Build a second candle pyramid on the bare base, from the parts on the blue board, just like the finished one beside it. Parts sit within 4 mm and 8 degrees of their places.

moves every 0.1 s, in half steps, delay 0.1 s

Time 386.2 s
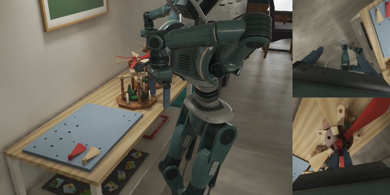C526 R507646759501600496589501546013e545571701 L511620490500600500464500593110e577551459

hold
R500502500500500500510
R500498500500500500506
R500480500
R500458500500500500511
R500440500
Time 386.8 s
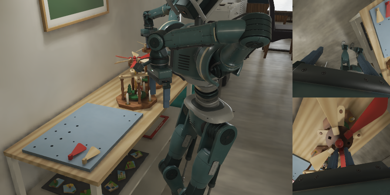C526 R506644759501600496589501547019e545570701 L511620490500600500464500593110e577551459

R500432500
R500438500
R500450500
R498472500
hold
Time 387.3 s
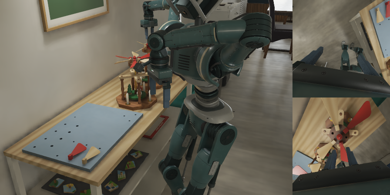C526 R507629759501600496588501547030e545564698 L511620490500600500464500593110e577551459

hold
hold
B501501500
B503503500
R500500498 B507506500
B512511500
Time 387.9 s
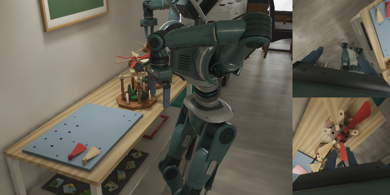C526 R506628759501600496588501547030e544564698 L511620489500600499464500593110e577551458

B518517500
B523522500
B527525500
B531528499
B534531499
